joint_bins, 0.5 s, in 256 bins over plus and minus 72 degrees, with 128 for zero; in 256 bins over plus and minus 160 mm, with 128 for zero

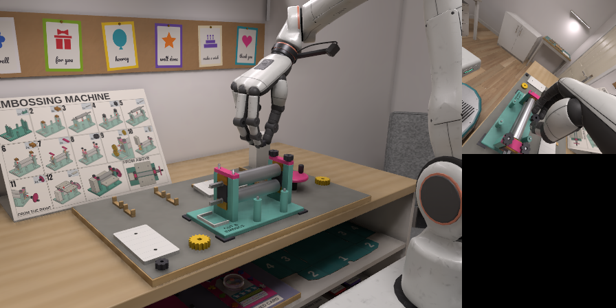R joints 18 11 97 4 103 -147, 528 -17 194, 1 1 -100, 1 100 1, 14, tips 21 48 176, 34 85 178, 9 82 178, -14 60 80, -31 59 72. Torso joints 476. Base. Camera -160 634 415, 75 -61 -27, -63 -78 2

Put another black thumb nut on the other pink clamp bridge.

102 131 126 112 145 100 0 128 128 128 128 128 128 128 128 128 128 128 128 128 128 128 128 128 128 128
